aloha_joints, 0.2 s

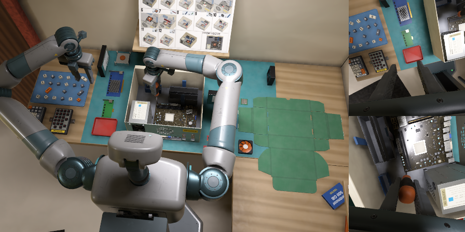R joints 97 11 -100 90 -82 81 11, 595 37 1014, -2 1 -100, -92 39 2, 29. L joints 112 57 -85 114 -69 106 -126, 500 318 1218, 0 0 -100, -12 -99 0, 50. Torso joints 761. Base. Camera -240 -151 2401, 45 5 -89, 9 -100 -1
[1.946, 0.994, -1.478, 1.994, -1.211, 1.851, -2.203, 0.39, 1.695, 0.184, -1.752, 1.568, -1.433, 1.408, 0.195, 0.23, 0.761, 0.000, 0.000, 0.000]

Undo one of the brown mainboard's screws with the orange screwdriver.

[1.946, 0.993, -1.478, 1.992, -1.211, 1.852, -2.204, 0.39, 1.672, 0.182, -1.728, 1.564, -1.463, 1.434, -0.426, 0.16, 0.761, 0.000, 0.000, 0.000]
